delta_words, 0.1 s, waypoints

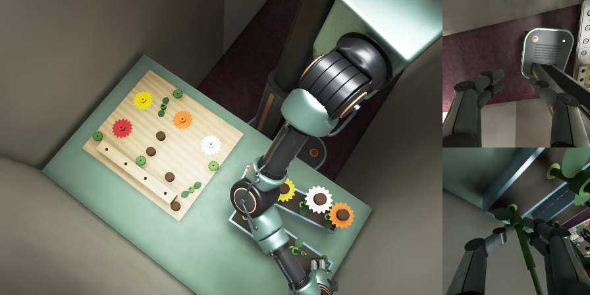R 319 1048 -112, 35 88 31, -28 -22 93, 10, tips 0 -14 145, 12 17 146, -12 10 144. L 580 1180 590, 2 100 2, -76 3 -65, 39, tips 0 29 145, 12 -28 147, -12 -28 147. Base. Camera 1168, 1 97 25, 100 -1 0

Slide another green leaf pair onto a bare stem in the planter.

R down 1 tipaway 0 close 10t500503499i500494498m500500500 L right 0 tipaway 0 open 1t500501501i500500500m500500500 B500500500
